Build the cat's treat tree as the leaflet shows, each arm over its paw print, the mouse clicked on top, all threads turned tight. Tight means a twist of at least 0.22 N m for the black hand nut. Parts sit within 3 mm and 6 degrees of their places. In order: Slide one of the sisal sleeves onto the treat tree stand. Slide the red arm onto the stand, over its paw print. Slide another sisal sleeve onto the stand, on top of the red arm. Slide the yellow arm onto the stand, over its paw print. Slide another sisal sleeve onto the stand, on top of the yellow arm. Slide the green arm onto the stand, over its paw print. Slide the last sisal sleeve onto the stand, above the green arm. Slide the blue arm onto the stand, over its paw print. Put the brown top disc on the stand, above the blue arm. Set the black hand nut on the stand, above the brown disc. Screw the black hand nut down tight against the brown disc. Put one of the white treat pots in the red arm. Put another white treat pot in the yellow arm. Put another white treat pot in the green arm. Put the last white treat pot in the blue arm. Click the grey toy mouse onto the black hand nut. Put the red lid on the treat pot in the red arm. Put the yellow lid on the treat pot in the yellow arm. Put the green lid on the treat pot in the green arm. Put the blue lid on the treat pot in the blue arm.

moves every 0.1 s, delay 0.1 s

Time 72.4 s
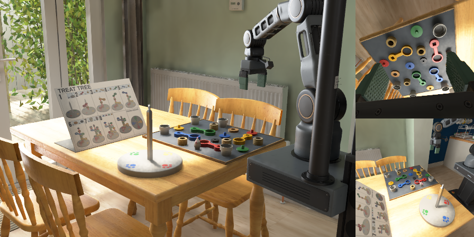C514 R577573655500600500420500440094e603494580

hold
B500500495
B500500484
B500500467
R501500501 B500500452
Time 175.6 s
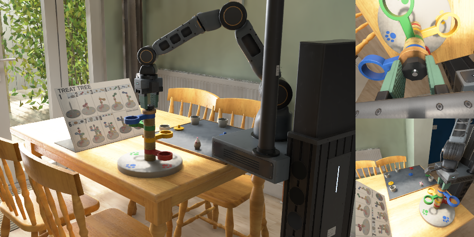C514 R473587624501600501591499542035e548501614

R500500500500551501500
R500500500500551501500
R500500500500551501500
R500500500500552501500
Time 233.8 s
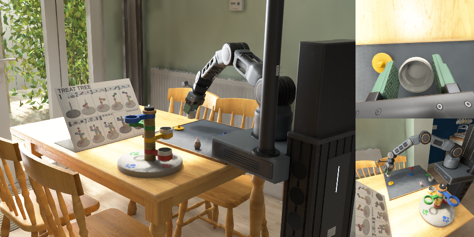C514 R513622755464590525556500583054e560533673

R472484444499473500500
R472485444499470500500
R472485443499467500500
R472485443499466500500
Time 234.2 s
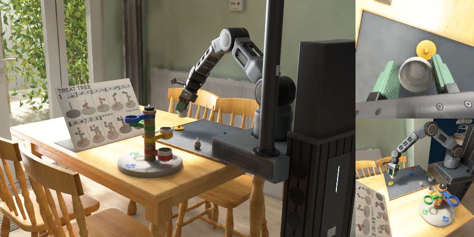C514 R500614730457590508517499598053e557521663

R472485444499467500500
R472485443499466500500
R473485443500466500500
R474484444500467500500
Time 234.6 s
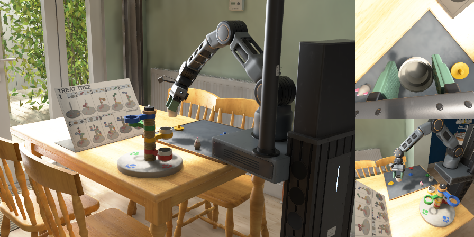C514 R488608705459590486467500594053e552516654

R474485444499467500500
R474485444499466500500
R474484444499466500500
R475484444499468500500
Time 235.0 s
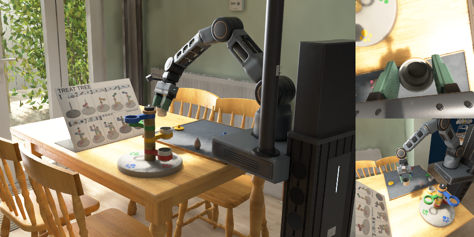C514 R477601680471590467425500566053e546514646

R475484445499470500500
R474485446500474500500
R474486447500480501500
R475487449500487501500
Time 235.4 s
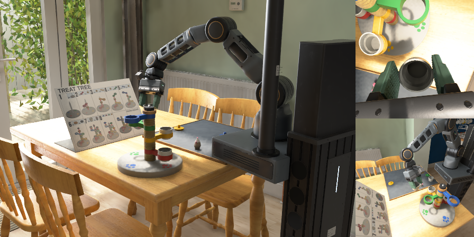C514 R468595659486590459406500534053e540514639

R477489454499492500500
R484496467499496500500
R490503479
R495503491
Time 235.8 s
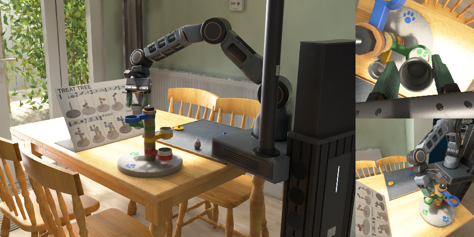C514 R458591638491590457402500519053e535515630

hold
hold
hold
R500505500
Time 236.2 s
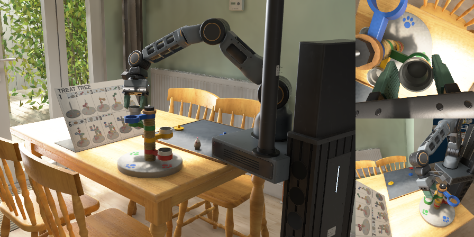C514 R457591636491590456402500520053e535515630

R500511500
R500514500
R500513500
R500513500501500500500
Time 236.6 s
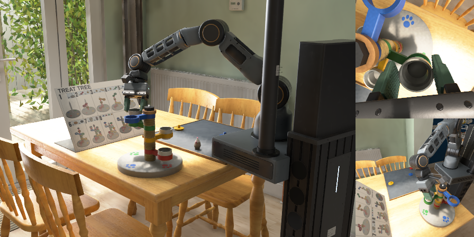C514 R457596636491590456402500520053e533517631

R500513500
R500510500
R500506500500500500516
hold
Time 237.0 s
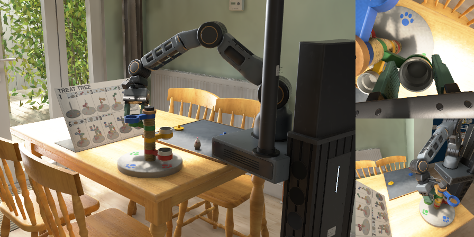C514 R457601636491590457402500519053e532518631

hold
hold
hold
hold
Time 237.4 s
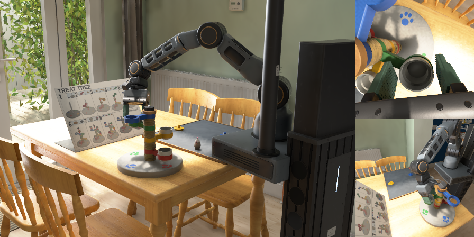C514 R457601636491590457402500519069e532518631

hold
hold
R501490501
R503482502
R512482508500499500500
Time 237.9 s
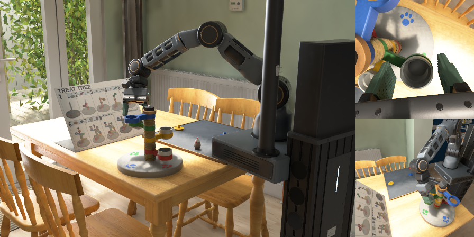C514 R457597637491590457402500520069e533516630

R524488516500498500500
R537499525500495500500
R547509531500491500500
R552516533500487499500
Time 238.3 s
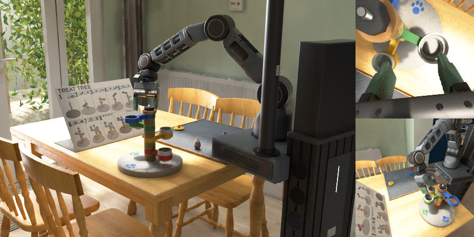C514 R473596647494590456401499512069e541511634

R553519531500484499500
R556521526500481500500
R559522521500480500500
R560522512500481499500
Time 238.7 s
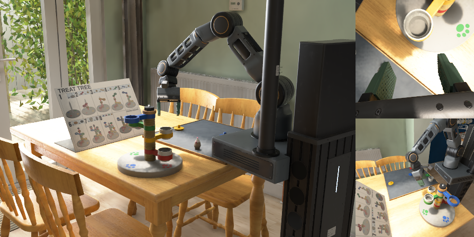C514 R494604658504590456401499488069e546509639

R560522504500481499500
R560522496500480499500
R560522489500481499500
R560521483500482499500
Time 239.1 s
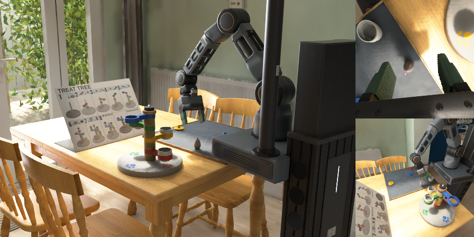C514 R524615657519589459410499457069e554505641

R558520480501483500500
R554521480501488500500
R548520482500493499500
R534518487500496499500
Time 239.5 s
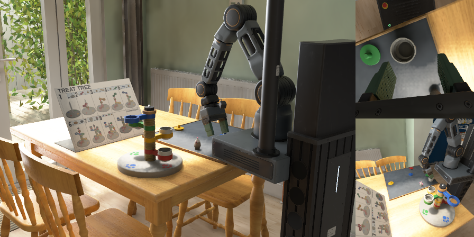C514 R548624649526589463419499441069e560502641

R520515491
R509508496
R502502499
hold
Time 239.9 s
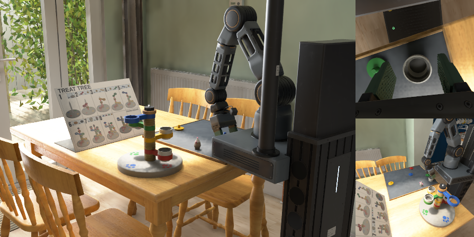C514 R554628647526589464420499440069e559504643

hold
R500507500
R500515500
R499517501
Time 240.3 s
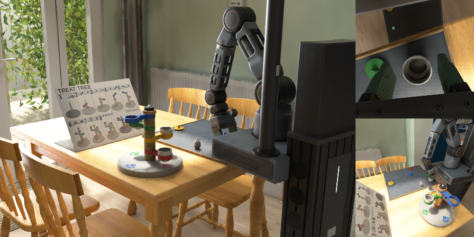C514 R554630647527589464420500440069e559504644

R500514500
R500508500
hold
hold
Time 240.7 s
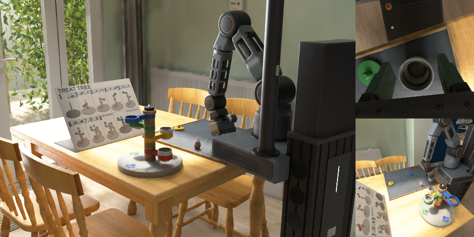C514 R553635647527589464420500440069e555509648

R500500500500500500473
hold
hold
hold
hold
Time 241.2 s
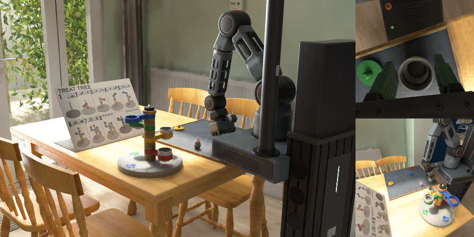C514 R553635647527589464420500440054e555509648

hold
hold
hold
R499490498
R496479495500499500500
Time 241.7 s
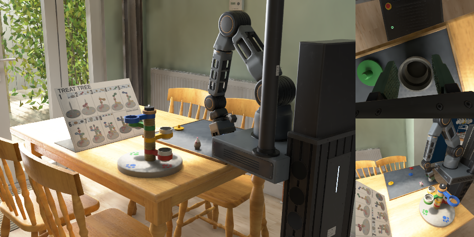C514 R553633647527589464420500440053e556507647

R487470484500498500500
R477465473500497500500
R469465464500493500500
R466468460499490500500
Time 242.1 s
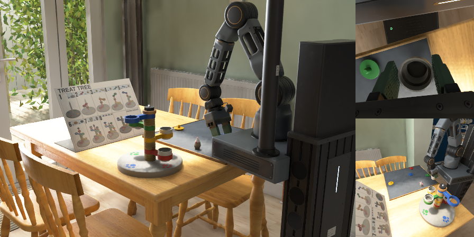C514 R544619636529590467424501435053e560498630

R464471459499488500500
R463472459499486500500
R460472462499484500500
R456471466499484500500
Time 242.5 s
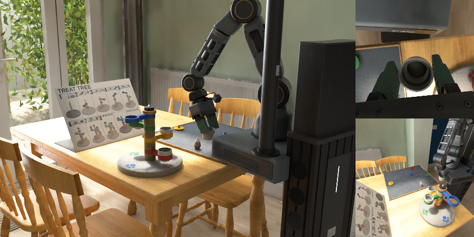C514 R528606619536590474440501420053e560495617

R452471471499484500500
R450471477499484500500
R448471484499484500500
R446471489499483500500
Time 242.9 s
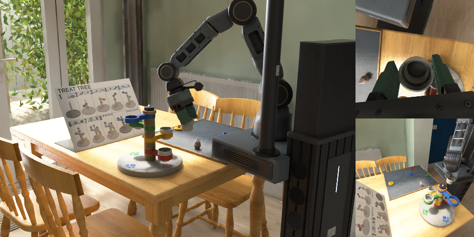C514 R506593608541589483461500408053e553498612

R445472495500484500500
R443473500500485500500
R442474503500486500500
R443477504500489500500
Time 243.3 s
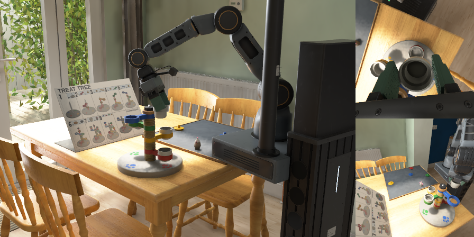C514 R481580607545589493483500401053e538508610

R447484504500493500500
R454494503500496500500
R470506503
R486514502
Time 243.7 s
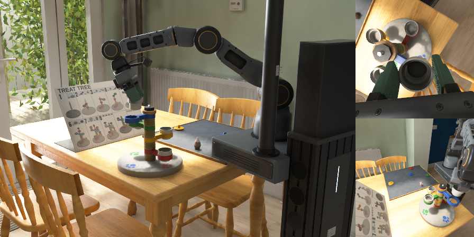C514 R461577608545589496491500400053e523524610

R495510501
R498504501
hold
hold
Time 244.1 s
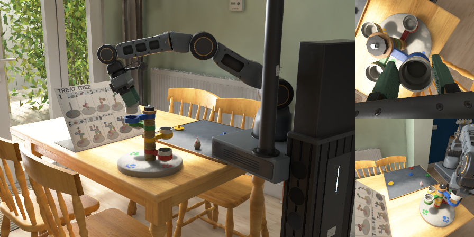C514 R460580608545589496491500400053e522526610

R500506500
R500511501
R500513501
R500514500
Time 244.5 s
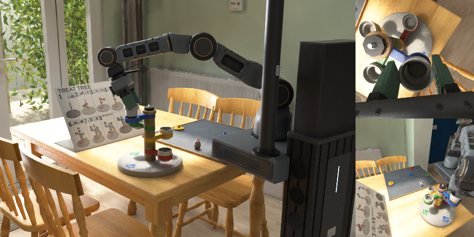C514 R460583608545589496491500400053e522527610

R500514500
R500513500
R500510500
R500506500499500500516
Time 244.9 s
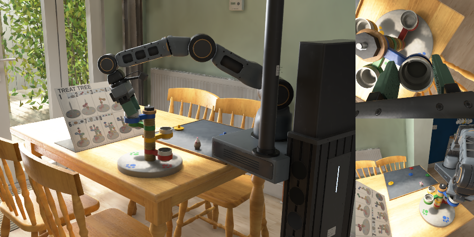C514 R460589608545589496491500400053e521528610

R500503500
hold
hold
hold
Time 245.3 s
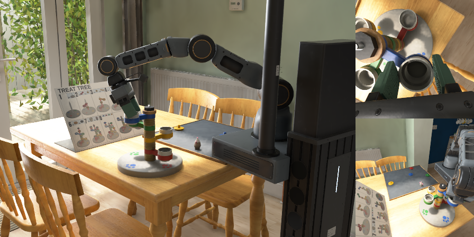C514 R460590608545589495491499400064e521529610

hold
hold
hold
R500490500
R501480502
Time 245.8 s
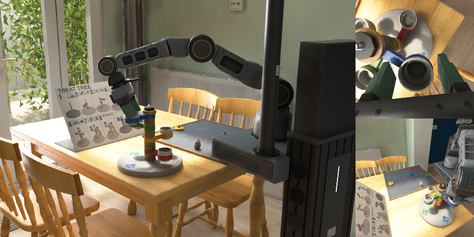C514 R460588608545589495491499400069e521528610

R503473508501501501500
R505473517501504502500
R510484530500511503500
R513498541501519504477
